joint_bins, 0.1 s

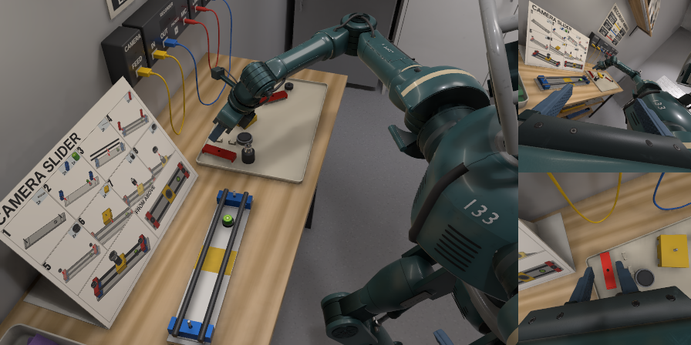R joints 85 84 -87 117 -120 77 70, 455 -446 90, 43 -28 -86, -54 -84 0, 40. L joints 8 50 35 126 -45 82 -7, 308 243 307, 19 -97 -13, -88 -22 42, 110. Torso joints 304. Base. Camera 482 395 792, -11 -69 -71, -99 15 0

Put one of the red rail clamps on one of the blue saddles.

126 128 127 128 126 126 129 92 128 128 128 128 128 128 128 255 128 128 128 128
